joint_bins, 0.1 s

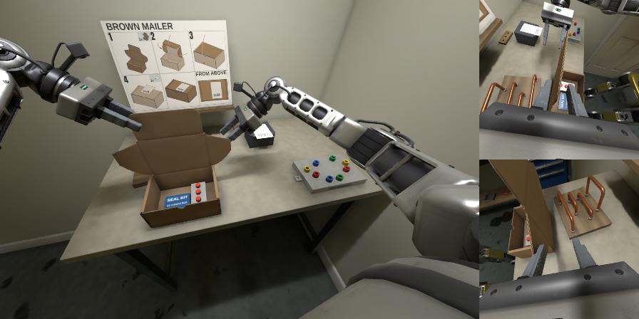R joints 63 42 -51 76 -73 75 -58, 552 -155 174, 12 76 -64, 99 -16 0, 51. L joints 73 19 -35 62 -84 100 -59, 544 71 275, -12 -76 -64, -99 16 0, 30. Torso joints 471. Base. Head -22 42. Camera 118 -31 471, 69 -28 -67, -37 -93 0

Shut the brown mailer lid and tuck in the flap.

128 128 128 128 128 128 128 119 128 128 128 128 128 128 128 0 128 128 128 128 128 128
